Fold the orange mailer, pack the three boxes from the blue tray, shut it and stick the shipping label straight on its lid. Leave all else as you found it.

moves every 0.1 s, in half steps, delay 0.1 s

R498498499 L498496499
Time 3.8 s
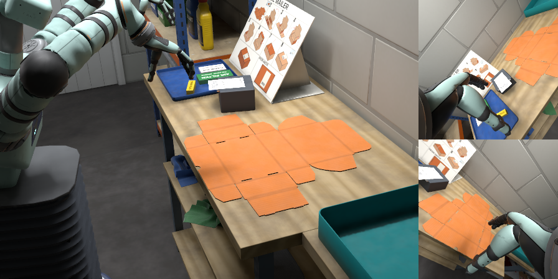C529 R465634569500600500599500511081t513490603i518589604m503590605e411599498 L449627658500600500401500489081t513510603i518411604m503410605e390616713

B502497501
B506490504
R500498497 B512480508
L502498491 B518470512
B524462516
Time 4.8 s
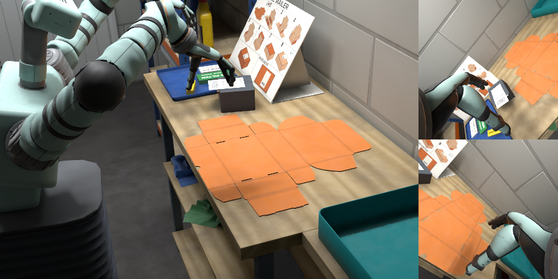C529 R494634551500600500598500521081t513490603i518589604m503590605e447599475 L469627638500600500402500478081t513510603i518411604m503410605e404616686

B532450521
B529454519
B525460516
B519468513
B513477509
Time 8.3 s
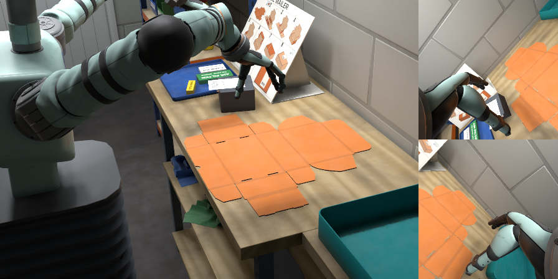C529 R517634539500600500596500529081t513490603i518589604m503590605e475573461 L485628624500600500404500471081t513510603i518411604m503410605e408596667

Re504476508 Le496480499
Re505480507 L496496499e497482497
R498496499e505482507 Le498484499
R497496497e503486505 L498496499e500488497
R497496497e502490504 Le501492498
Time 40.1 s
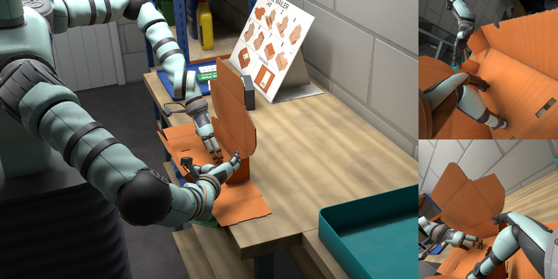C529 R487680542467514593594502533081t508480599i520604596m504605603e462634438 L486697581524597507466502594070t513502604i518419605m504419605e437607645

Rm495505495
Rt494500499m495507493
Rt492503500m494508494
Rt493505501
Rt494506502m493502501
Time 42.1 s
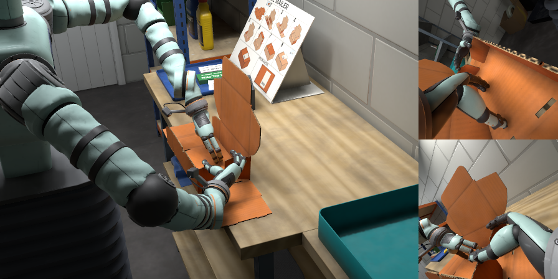C529 R492682547467507594594488533065t517503606i518579606m508583605e464639446 L486697581524597507466502594070t512502604i518419606m504419605e437608645

Rt496501500i500499500m496499500
Rt496501500i500499500
Rt495499500i500501500
Rt496497499m495500500
Ri500502500 L496510502
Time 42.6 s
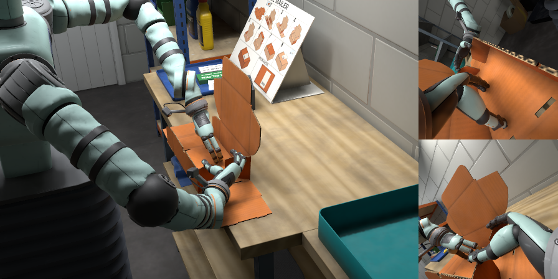C529 R492682547467507594594488533067t517502606i518579606m508583605e464639446 L486697581524597506466502594070t512502604i518419606m504419605e437608645

Rt495496499 L490468502499498502500t505497501i503503500
Ri500502500 L485420506495494503500
L481422520483482504500t499501500i499500499
L476456535474466507500t497502500i498498500
Rt495501500i499498500m495498500 L477480543467460509500t496503500i498498500
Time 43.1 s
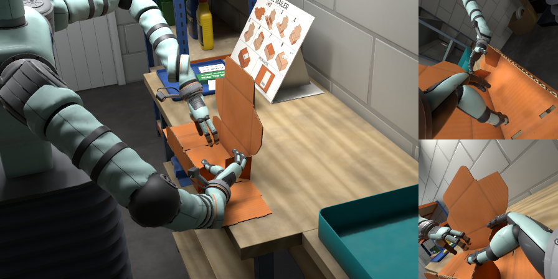C529 R492682547467507594594488533070t518500605i518581606m508584605e464639446 L482684585520598499453511587067t515500605i519421605m504419605e427604655

Rt495504500i499496500m495497500 L479490545464458509500
Rt496505500 L480494543466458511500
Rt496502500i500499500m495498500 L479494545467456509500
Rt496498500i500502500 L480494543465456508500
Rt496496500i500503500 L479494545465456508500
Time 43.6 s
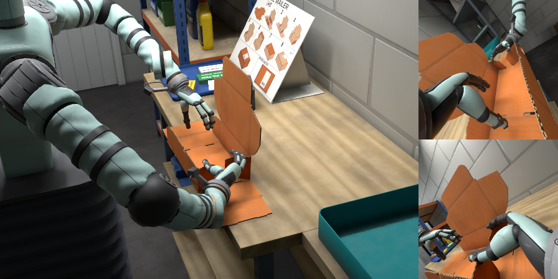C529 R492682547467507594593488533064t517504606i518578606m508583605e464639446 L477682596517595474421529555070t513502605i518420606m504419605e403618667

L479494545465458508500
Rt496496499i500502499 L477494543467458509500
L483498546466458513500
Rt496498499 L490500546465458515500
Ri500501500 L501504550467462522500
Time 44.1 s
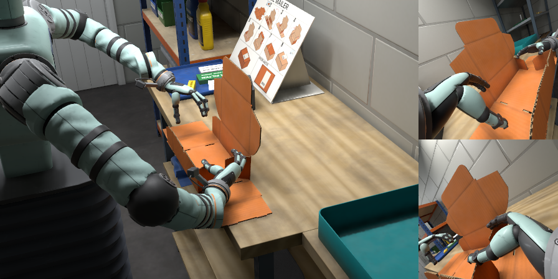C529 R492682547467507594594488533068t517501605i518580605m508583605e464639446 L472681608521585452405529510070t513502605i518420606m504419605e382628669

Rt495497499i500501500m495500500 L509510552467466527500
Ri500501500 L517514552467468530500
L522516552469470531500
Rt495497500 L541528539476476527500
Rt495497500i500501500 L559542517482482519500
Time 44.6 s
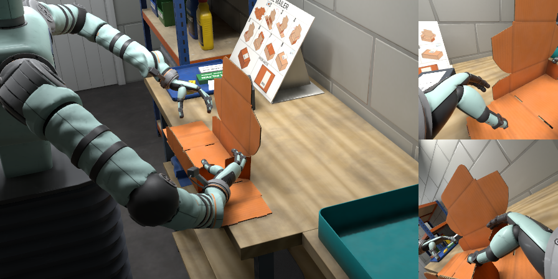C529 R492682547467507594594488533069t518500605i518580606m508583605e464639446 L478686621516573434403501477070t513502605i518420606m504419605e388621671

L549538478491490511500
L529524446499496504500
L511510458
L503502484501498498500
Rt495499499
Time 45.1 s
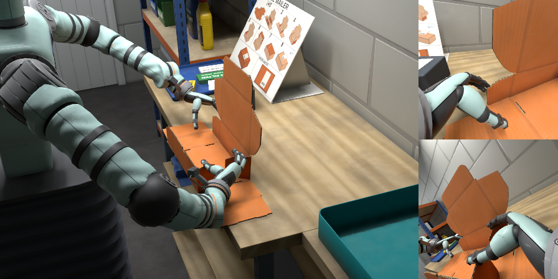C529 R492682547467507594594488533070t518500606i518581606m508584605e464639446 L485692613516571431404495472070t513502605i518420606m504419605e394632666

Ri499500500
hold
Rt495498500
hold
Rt495497500 L489498491t500497500i500504500m500505500
Ri500501500 L467498478504498498500t500491500i500510500
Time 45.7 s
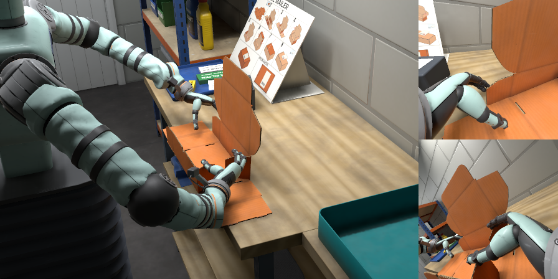C529 R492682547467507594594488533070t518500606i518581606m508584605e464639446 L484692613516571431404495472069t513502605i518421606m504420605e393634666

Rt495499499i500501500 L453498466511494496500t500490500i500504500m500505501
Rt495503500i500498500m496498500 L452500458517492496500t500498499i500504499m500505500
Rt495507501i500495501m496496501 L461502450519488495500t500498500i500498500m500505500
Rt495503500i500497500m496497500 L476502441521484497500t500499500i500502500m500501500
Rt495500500m496499500 L490502437521480497500t501484499i499511500m500503499
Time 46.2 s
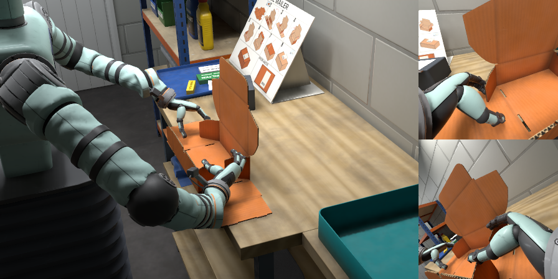C529 R492683547467507594594488533063t517504606i518578606m508580605e464639446 L474693601525580445407503463055t513494605i518424605m504428605e379652656

Rt496497499i500502500m496501500 L504502436519478495500t501480498i500515500m500504499e505578421
Rt495496499i500503500m496502500 L518500437517478496500t501480497i500516499m500508499e520570416
Rt495495499 L530500442514478493500t499510500i501496500m500499501e528560412
L538504451512480492500i501490500
Ri500502499 L547504461512482492500t499515501i501488500
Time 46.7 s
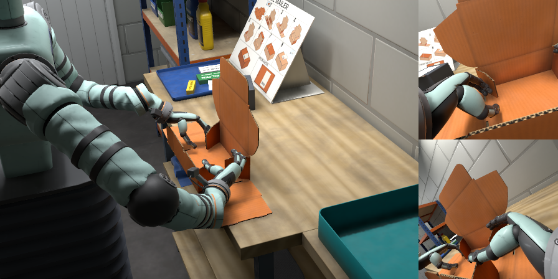C529 R492682547467507594594488533067t517502606i518580606m508582605e464639446 L480694587539585463417514446042t513486604i518433605m504430605e384670634

Rt495496499 L543502473509486492500i500492500
L521500487
L505498497i500497500
Rm495500500
Rt495496499 Li501499500
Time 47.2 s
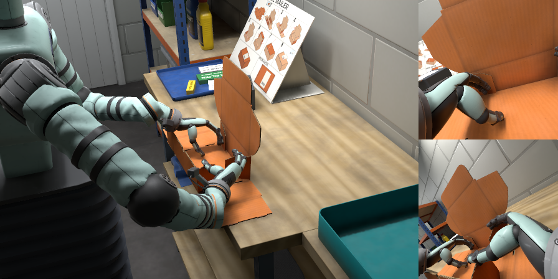C529 R492682547467507594594488533069t518501605i518581605m508583605e464639446 L485695584544585469421519441051t512492604i517427605m504429606e388673627

hold
L496486502497506503500
L487458503494518508500i501500500e507480542
L476436507491526508500i500501500e506468562
L466428513493524505500e496464564
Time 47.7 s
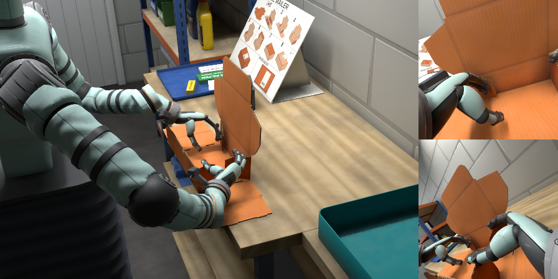C529 R492682547467507594594488533070t518500605i518581605m508583605e464639446 L483687584536585462415514450051t512492604i518428605m504429606e389669634

L458428520494522501500
L451432525494522495500i500501500
L440448536494518495500
L426474553493508502500
L418496562492502509500
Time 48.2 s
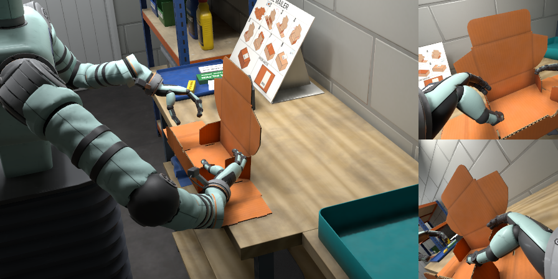C529 R492682547467507594594488533070t518500605i518581605m508583605e464639446 L467673593531582452408513463051t512492604i518429605m504429606e376657652

L421514562494502511500
L441538547496502507500
L477574522497500503500e454496496
L503586505
L514566501
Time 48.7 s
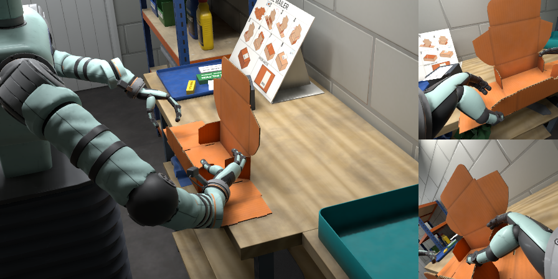C529 R492682547467507594594488533070t518500605i518581605m508583605e464639446 L456687603527582449407507463051t512492604i518429605m504429606e359651656

L512538502
L504514501
hold
L501498498
hold
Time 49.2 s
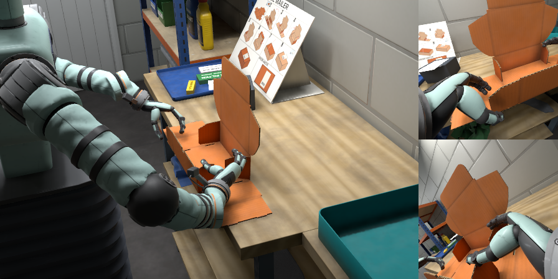C529 R492682547467507594594488533070t518499605i518581605m508583605e464639446 L457692603527582449407507463051t512492604i518429605m504429606e360653654

L512498502
L536500506
L555504506500500503500
L561502501502502504500
L559502491505504507500
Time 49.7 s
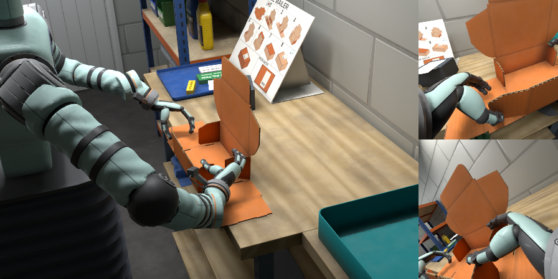C529 R492682547467507594594488533070t518499605i518581605m508583605e464639446 L467693604525582449407506464052t512493604i518429605m504429606e370654655

L553502476508506509500
L546502463508508509500
L538502451508510509500t501498501
L523502444507510511500
L510500441504512511500i500501500
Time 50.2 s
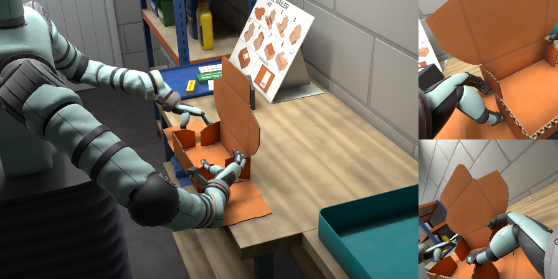C529 R492682547467507594594488533070t518499605i518581605m508583605e464639446 L478695594513588453404499472051t512492605i518429605m504429606e388657650

L497500441503514513500t502498500
L486502442500516516500
L483502455500514513500e529492496
L488500477499508507500t502501500e514492501
Lt501502500
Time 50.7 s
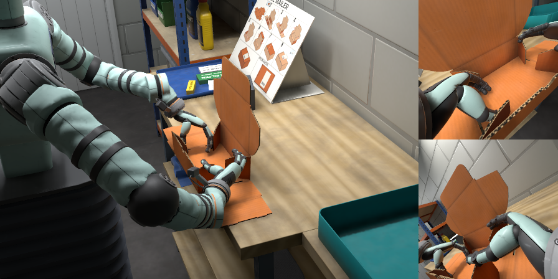C529 R492682547467507594594488533070t518499605i518581605m508583605e464639446 L475695582498589454402489483048t513490605i518430605m504429605e397657647

Lm499501500
Lt501503499
hold
L500484500500496497500
L499450502499490492500t500503500m499502501
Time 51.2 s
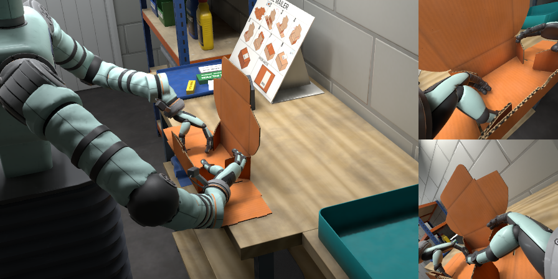C529 R492682547467507594594488533071t519499605i518581605m508583605e464639446 L475694582499588453402490482049t514491604i518430605m503429605e397657647

L496422507497484485500
L492416516493484484500m500501500
L482424529487486484500t499501501m501499500
L469434541482488480500
L448458553476486475500t499499500
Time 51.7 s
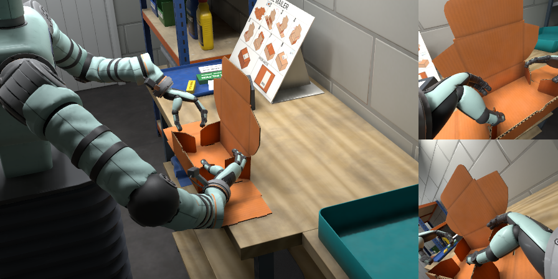C529 R492682547467507594594488533071t519499605i518581605m508583605e464639446 L472674588520582447405503469051t513494605i518430605m503430606e387655653

L418494562472480472500t500498500
L398520564470474470500
L392528562471474469500
L398538564471474469500
L413556568469474472500
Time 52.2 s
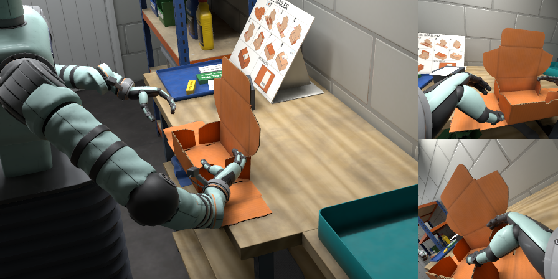C529 R492682547467507594594488533071t519499605i518582605m507583605e464639446 L447677605552556436417516447050t513492605i518430605m504429606e336652645

L426574571468474473500
L436582572466474475500
L449574562472480480500
L470550537483488489500
L488524518491494495500
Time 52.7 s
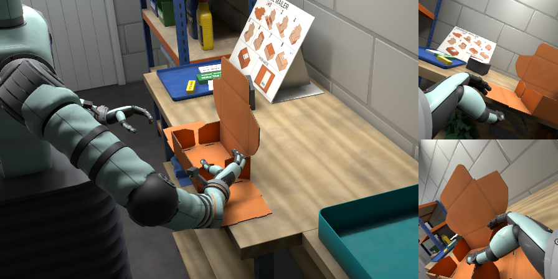C529 R492682547467507594594488533071t519499605i518582605m507583605e464639446 L433694621572527437432515428050t513492605i518430605m504429606e322653628

hold
hold
L501500498
hold
L511514496497500500500t500496500i500504500m500505500
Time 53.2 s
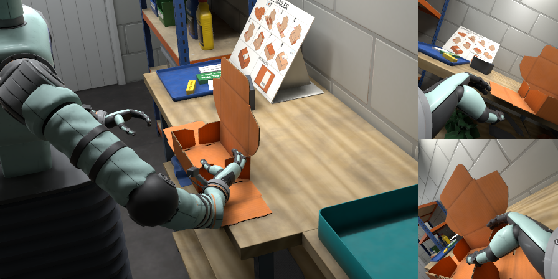C529 R492682547467507594594488533071t519499605i518582605m507583605e464639446 L432695621573526437433514428050t513492605i518430605m504429606e322653627

L532546490488498495500
L552558481484498494500t500496500
L573538472490500497500t500492499i500506500m500503499
L568506473498502499500t500499500i500501500m500501500
L543476486503506500500
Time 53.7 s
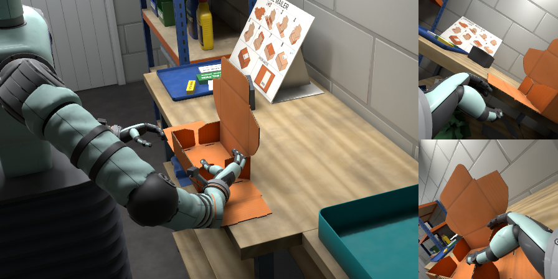C529 R492682547467507594594488533071t519499605i518582605m507583605e464639446 L446704616574517435433511426037t513485604i518436605m504435605e336665625

L519460495507512498500t500502500
L511452499511518493500
L513452497515522491500
L514452496519526490500
L515456491524528486500i500499500
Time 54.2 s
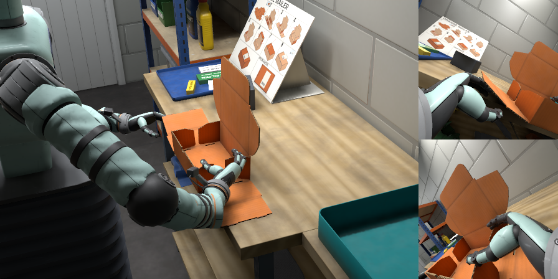C529 R492682547467507594594488533071t519499605i518582605m507583605e464639446 L450693615563521425422523441039t513487604i518435605m504435606e340660638

L515460489530528483500
L513464487531528481500e530482540
L513466487531526481500e530482535
L514470486529524480500i500499500
L513474485526522480500
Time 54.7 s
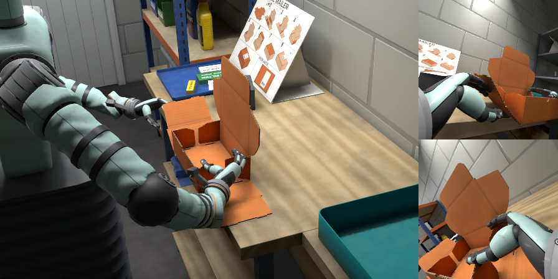C529 R492682547467507594594488533071t519499605i518582605m507583605e464639446 L453684611548534419418550472040t513487604i517435605m504435606e348654649

L509480489520516485500
L505488494511508493500
hold
Li501498501
hold
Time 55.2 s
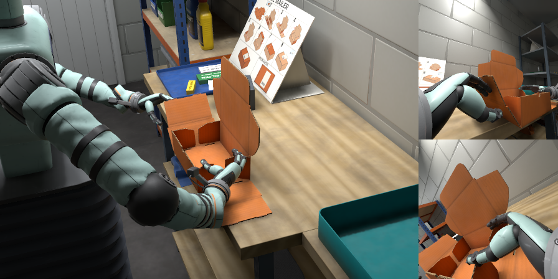C529 R492682547467507594594488533071t519499605i518582605m507583605e464639446 L454682610544539419420557484040t513487604i517434605m504435606e351652652

L504494493505506494500
L511486483517516483500i500499500
L516482474525524476500
L518480471527526473500
L517480473526526472500
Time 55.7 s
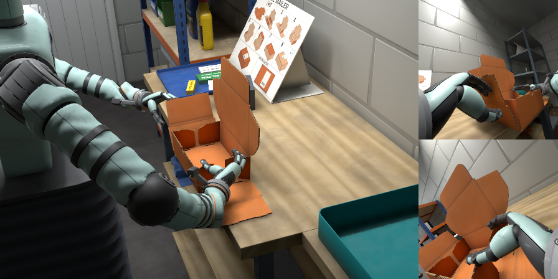C529 R492682547467507594594488533071t519499605i518582605m508583605e464639446 L457679605539545420430571506040t513487604i518434606m504435606e359652655

L517482476526528472500
L519486477524528471500
L518490478521528471500i500500499
L518492481521530471500
L517494483521530471500
